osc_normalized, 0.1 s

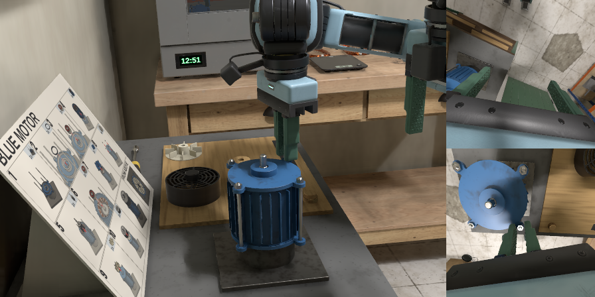R 530 -95 166, 0 0 -100, 7 -100 0, 16. L 431 144 251, 0 0 -100, 0 100 0, 110. Base. Camera 837 624 479, -25 -90 -36, -95 29 -6

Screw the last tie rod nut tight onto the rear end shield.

[0.000, 0.000, 0.000, 0.001, 0.000, 0.128, 0.70, 0.000, 0.000, 0.000, 0.000, 0.000, 0.000, -1.00, 0.000, 0.000, 0.000]
